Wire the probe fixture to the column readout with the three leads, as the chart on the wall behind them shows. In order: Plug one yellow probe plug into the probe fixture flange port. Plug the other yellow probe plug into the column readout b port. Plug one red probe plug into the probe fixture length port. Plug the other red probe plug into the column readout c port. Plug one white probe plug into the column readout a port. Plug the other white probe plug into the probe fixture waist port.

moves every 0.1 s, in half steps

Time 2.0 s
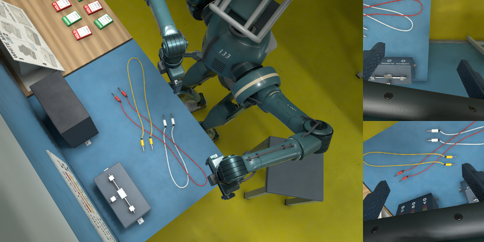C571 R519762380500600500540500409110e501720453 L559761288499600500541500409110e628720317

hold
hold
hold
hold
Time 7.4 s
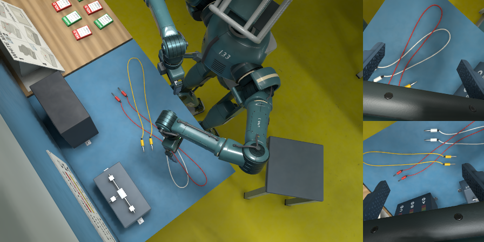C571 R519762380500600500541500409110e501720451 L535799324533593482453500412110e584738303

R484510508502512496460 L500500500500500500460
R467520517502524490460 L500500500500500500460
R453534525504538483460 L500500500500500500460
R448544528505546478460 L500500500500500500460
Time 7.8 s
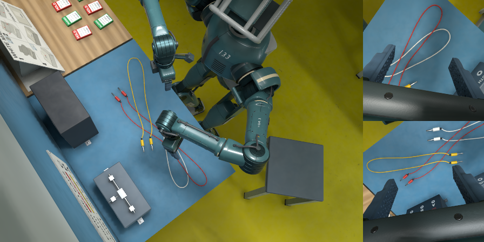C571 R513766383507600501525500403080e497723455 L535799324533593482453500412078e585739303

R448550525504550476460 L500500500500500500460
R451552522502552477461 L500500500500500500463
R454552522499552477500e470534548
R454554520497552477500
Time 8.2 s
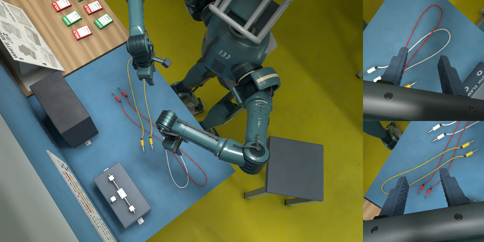C571 R503777388524597497488500401044e489731464 L535799324533593482453500412042e585739303

R454554517495552478500
R456554516494552479500
R456556516491552479500
R453558515488552479500 L494504505499502498500
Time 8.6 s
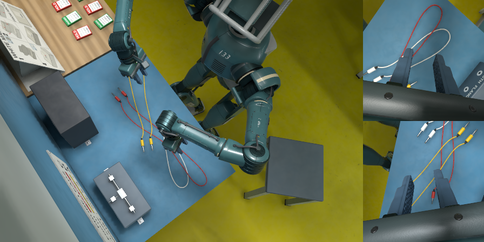C571 R493789391535592481452500412032e484740476 L535799324533593482453500412032e585739303

R453556512486552480500e489540566 L482510520498510494500
R453558512485552484500 L468520534495520491500
R453558512483552486500 L454536548493532488500
R450560515483552486500 L445548556489542486500
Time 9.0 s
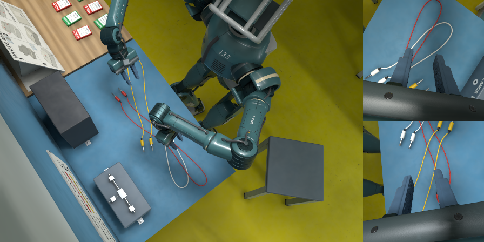C571 R484801394534584458422500437032e482749490 L529804331535590474441500419032e573738308

R449560513481550487500 L443554557487546485500
R450560512480550491500 L444558554486548486500e398516568
R453556512481546492500 L445562550485548489500e408522573
R460550512483538496500 L445566550484548490500
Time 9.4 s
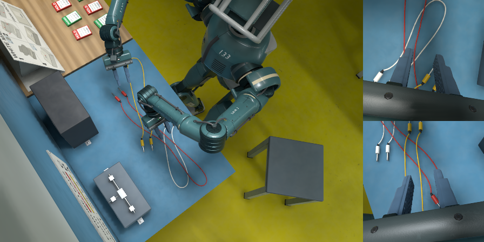C571 R473814397522574437405500468032e484758502 L517816342532582453418500443032e551742322

R471538508490522498500 L447568549482546491500
R483522504494510499500 L450568546484544493500
L453570544485542494500
R498502501500502500500 L461562535487532497500
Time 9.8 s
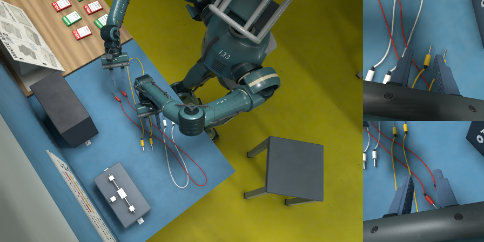C571 R469819398515570431402500479032e484762505 L507830352520573435404501472032e536752338

L473546524492520499500
L486528511497510500500
hold
L498502501
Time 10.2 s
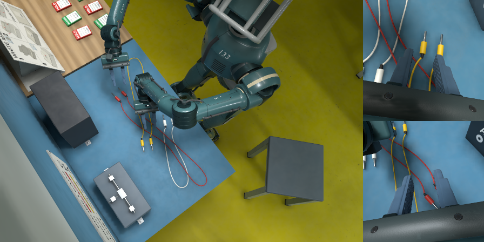C571 R469819398515571431402500479032e485762505 L503837355514571431402501481032e533757344

Le500494503
hold
hold
L501512486
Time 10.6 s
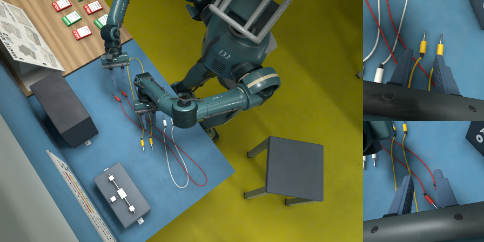C571 R469819398515571431402500479032e485762505 L503837356514571431402501481032e533756344

L504526471498498501500
L507546458500496503500
L506558457500496503500
L505560465
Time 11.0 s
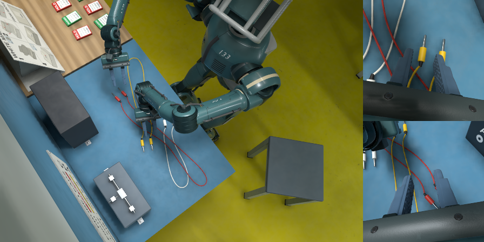C571 R469819398515571431402500479032e484762505 L504845348514571431402499479032e534761341

L505552478
L504538489e502534490
L501522494e505528491
L500510497e504518492
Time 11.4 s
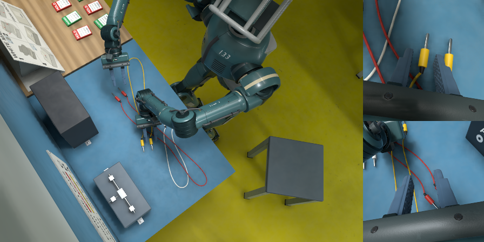C571 R469819398515571431402500479032e484762505 L504854345514571431402499479032e534768339

Re500496497 Le503506500
L500502500
hold
hold
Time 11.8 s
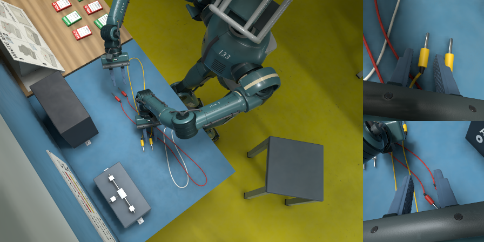C571 R469819398515571431402500479032e484761505 L504854345514571431402499479032e534769338

L499502498
L500506497
L502508496
L502508496
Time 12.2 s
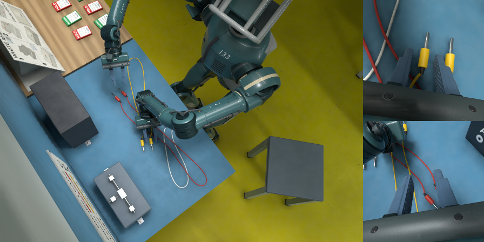C571 R469819398515571431402500479032e484761505 L504855344514571431402499479032e535769338

L499508496
L499510496
L500500500
hold
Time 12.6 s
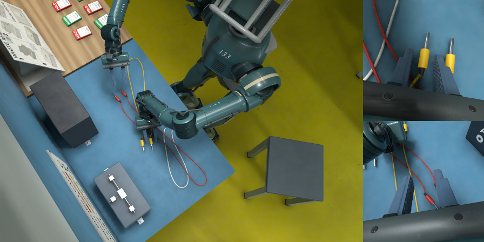C571 R469819399515571431402500479032e484761505 L504856344514570430402499479031e535770338

hold
hold
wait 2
L500502500
L500502500500500500468
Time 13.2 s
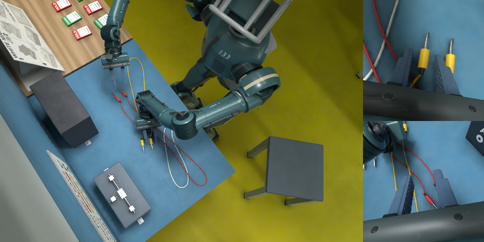C571 R469819398515571431402500479032e484761505 L504856344514571431402499479032e535770338

hold
L501504502
hold
L500504500
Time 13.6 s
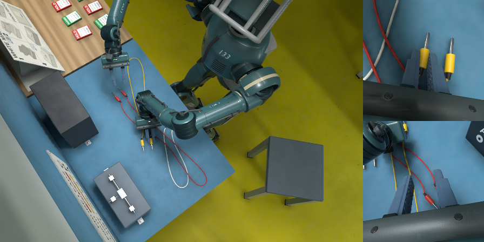C571 R469819398515571431402500479032e484761505 L504856344514570430402499479012e534770338

hold
hold
hold
L500482497
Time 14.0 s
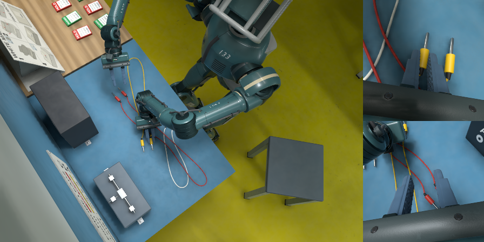C571 R469819398515571431402500479032e484761505 L504856344514570430402499479012e534770338

L504460492502502499500
L507436474500518500500
R503500497 L509428457500536500500
R509502482 L510438443500548500500e554438430
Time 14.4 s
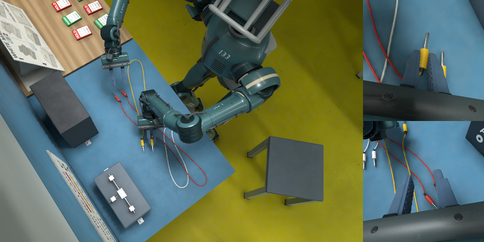C571 R469819398515571431402500479032e484761505 L505844339505571429400499492012e539760331

R521506462 L510458437502552499500e569468417
R535510432 L511476434502556499500e586492406
R547514409 L509484436500558500500e595504411
R552520400 L505494437500558500500e608512414
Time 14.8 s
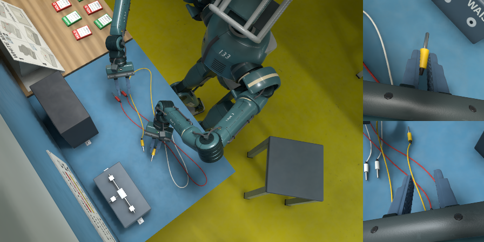C571 R476821385515571431402500479032e481759493 L508837326478571433405500532012e556756313

R552526403 L500502438500556500500e617520422
R551530404 L496510436501556502500e621528437
R552538406 L492520437501556502500e623536448
R544544415 L482526440501550502500e607542464
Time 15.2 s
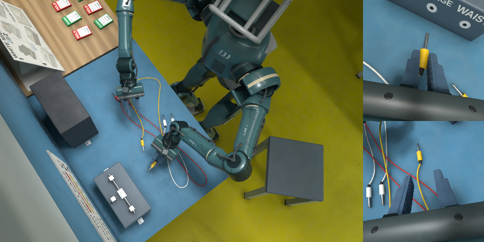C571 R486828365515571431402500479032e480758471 L507839312453571448425499567012e581761299

R537550428 L474532443498544501500e576540479
R524544454e509512457 L473532458498528501500e539536491
R514530473e508514465 L477522472e510522500
R504516489e504506483 L487512487500502500500
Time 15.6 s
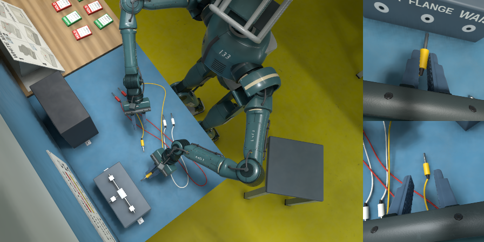C571 R492836354515571431402500479032e482761457 L502845303443571458441500581013e591768296

Re502502493
R500498500 L500500500
hold
hold
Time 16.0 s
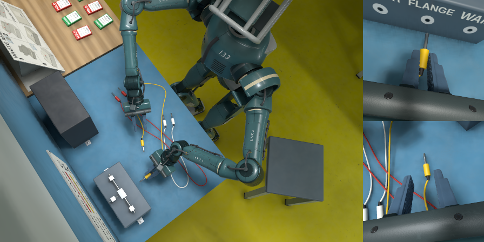C571 R492837353515571431402500479032e482761457 L502846303443571458441500581013e591769296

L495500494498498501500
L490500488
L485500484500498503500
L483500486500498503500
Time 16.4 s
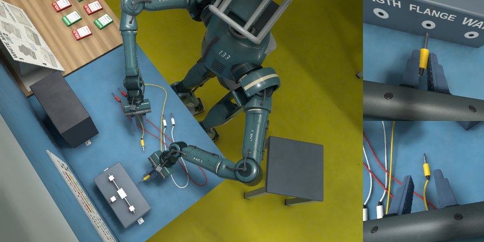C571 R492837353515571431402500479032e482761457 L500846301443570457440500580013e590769296

L484500487
L485500489
L485500489
L483500488
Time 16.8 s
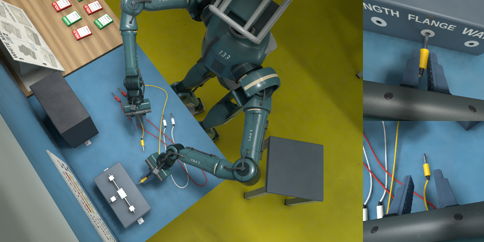C571 R492837353515571431402500479032e482761457 L497846298442570457440499580013e588769297

L478498482
L470500476
L476502481
L482500484
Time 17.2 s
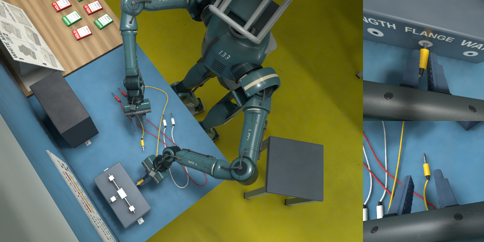C571 R492837353515571431402500479032e482761457 L494845296442569457440499580013e586769297

L478498482
L475498479
L480498482
L487498487
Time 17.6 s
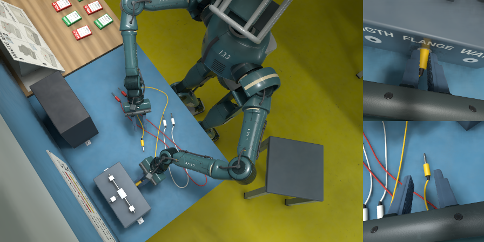C571 R492837353515571431402500479032e482761457 L491846294443570458440499580013e584769298

L494498492498500501500
L497498497
L499498498
hold
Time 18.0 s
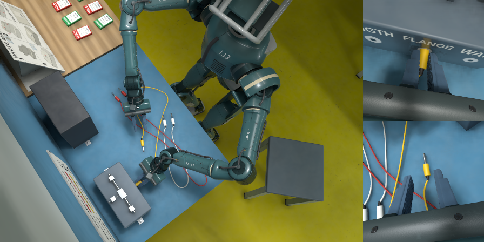C571 R492837353515571431402500479032e482761457 L491846294443570458440499580013e584769298

hold
R501514489 L497498497498500501519
R504530476500502500500
R506550464500504500500 L499498498
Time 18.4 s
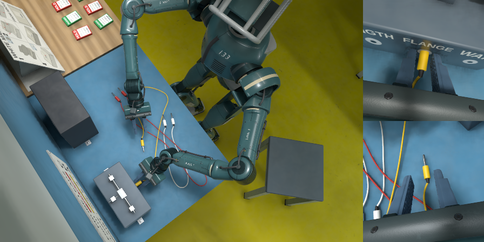C571 R493841350514571431402500480032e483764454 L491845294442570457440500580028e584769298

R507562461500504500500 L504496502
R506562467 L515478511
R503554479500502500500 L528456521
R503538487 L549432538
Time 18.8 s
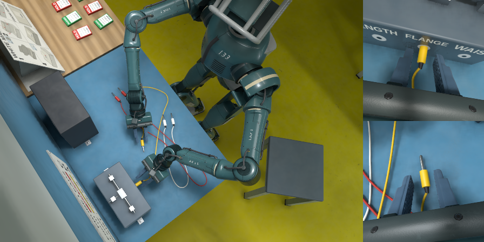C571 R494852344514571431402500481032e486774446 L494841296442570457440500580032e588767297

R501522494 L562422547
R500510497 L557434544
L542456533
L521480516
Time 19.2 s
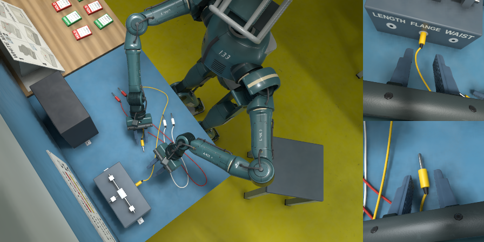C571 R494855344513571431402500482032e486777445 L506827305442570457440499580032e599763295

L508494506
hold
L500500500
hold
R502502499
R500506497
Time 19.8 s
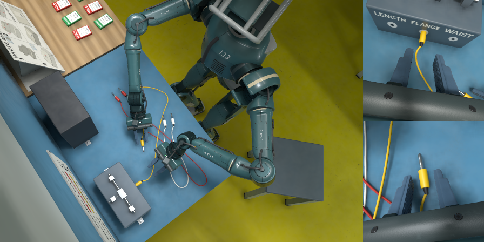C571 R494855343513571431402500482032e487777445 L506827305442570457440500580032e600763295

R502510496
R502508496
R500508497
R500500500
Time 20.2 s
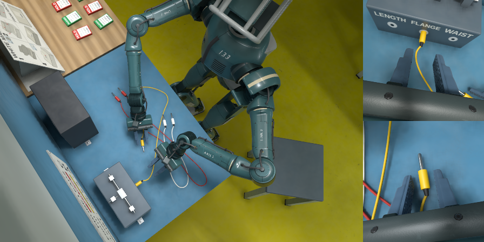C571 R494857343513571430402500482031e487778444 L506826305442570457440500580032e600763295

hold
R500500500
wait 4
R500502500
R500502500500500500468
hold
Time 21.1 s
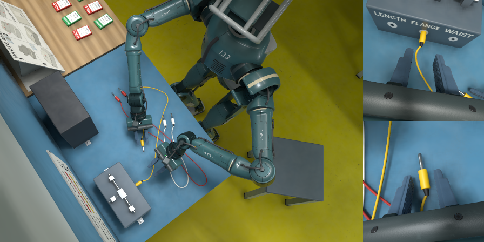C571 R494857343513571431402500482030e487778444 L506827305442570457440500580032e600763295

hold
R500502500
hold
hold
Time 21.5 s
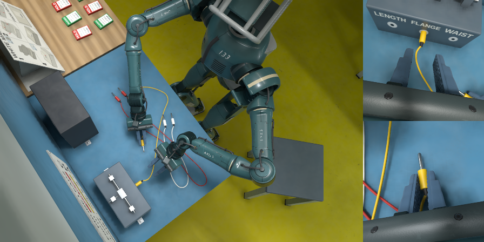C571 R494857343513571431402500482012e487778444 L506827305442570457440500580032e600763295

hold
hold
R497482503
R494460508503502500500
R480436526514510501500
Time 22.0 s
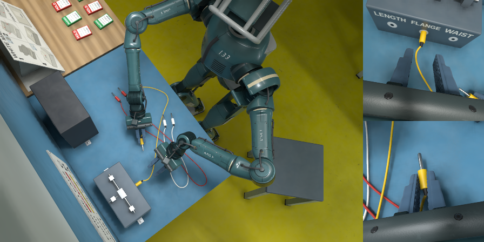C571 R493851344512572432401500483012e486774445 L506827305442570457440500580032e600763295

R467430548525520503500
R451438563525532503500
R443454570518540500500
R450470559510536500500
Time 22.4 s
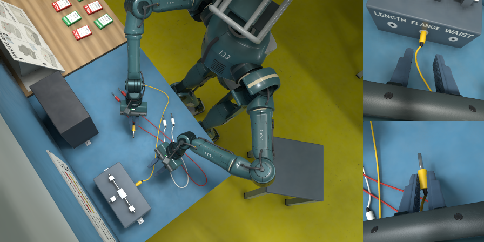C571 R483839357496581442400500507012e490747444 L506827305442570457440500580032e600763295

R462484545504528499500
R470494535503522500500e519462495
R471494531501520502500e505478509
R471492531500520500500e493490524
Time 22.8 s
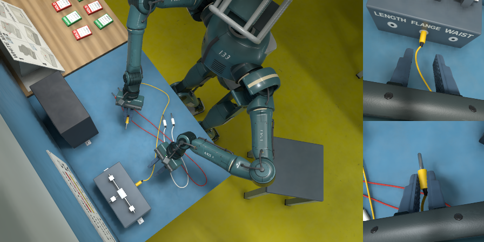C571 R477838364488582444402500521012e494737444 L506827305442570457440500580032e600763295

R465494536499524498500e480502542
R461496540497526500500e464522563
R457498543496528501500e454540579
R447500546493534504500e451560592
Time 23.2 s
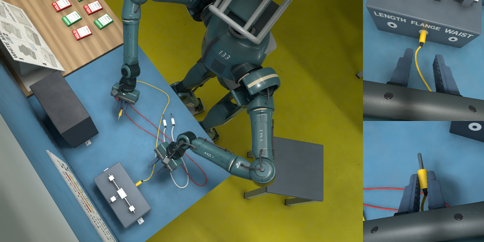C571 R468836373476581446409500541012e487740456 L506826305442570457440500580032e600763295

R434504555489540506500e453586606
R420512560488546507500e463602606
R413518561485550510500e478600580
R414528547488546510500e490580544
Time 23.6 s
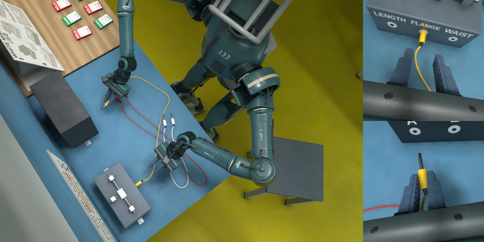C571 R452840386454574451427501569012e480759476 L506827305442570457440500580032e600763295

R416536530492542509500e496560511
R431538513497530505500e497542484
R455530498498516504500
R476518493
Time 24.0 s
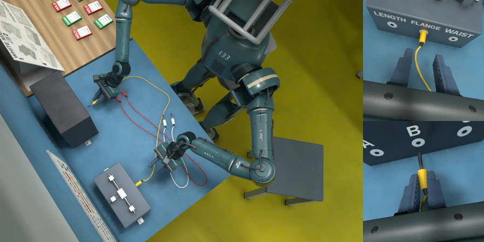C571 R440846388443571458441500581012e479769475 L506827305442570457440500580032e600763295

R493506495500500500500
hold
R502500499
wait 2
R499500498
